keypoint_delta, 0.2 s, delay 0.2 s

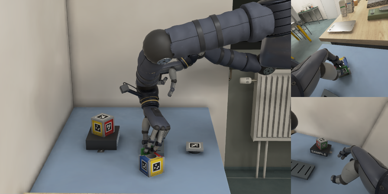R 49 568 1651, -25 87 -42, -97 -21 16, 63, tips 15 8 124, 23 86 125, 6 86 125, -10 40 66, -21 39 60. L -2 647 1311, -26 94 -23, -61 3 80, 0, tips 15 -39 124, 24 -53 126, 6 -54 125, -10 -43 56, -22 -42 51. Camera 718, 0 34 94, 100 1 0

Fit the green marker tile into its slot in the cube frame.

R500500500504501499496499500t500500500i500500500m500500500r500500500l500500500 L500500500495500506505500493t501505500i500496500m500495500r500500500l501501501
